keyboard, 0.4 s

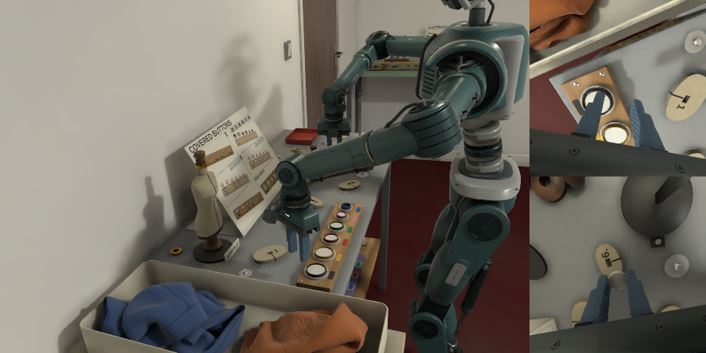R 211 577 1498, 4 99 15, 96 0 -27, 22. L 35 584 875, 0 100 0, -55 0 84, 34. Base. Camera 661, -3 40 91, 100 8 0

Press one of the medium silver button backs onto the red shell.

R> a4 s93 q19 x22 L> a44 r4 w11 q5 x8
